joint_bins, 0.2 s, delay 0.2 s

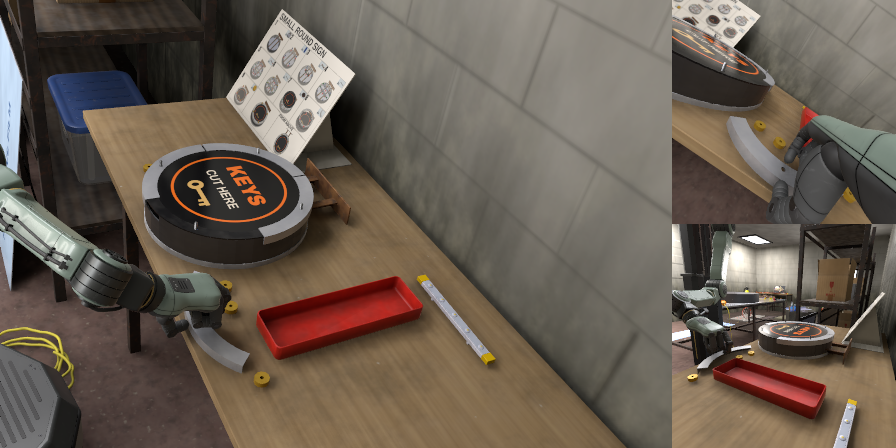R joints 74 19 71 49 -74 -72, 392 -476 14, 23 4 -97, 96 -15 23, 18, tips 22 30 129, 23 81 131, 8 53 77, -13 51 69. Torso joints 708. Base. Camera -54 -1223 908, 57 57 -59, 78 -61 16

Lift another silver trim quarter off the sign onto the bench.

128 128 128 128 128 128 60 128 128 128 128 128 128 128 129 130 128 127 131 128 128 128 128
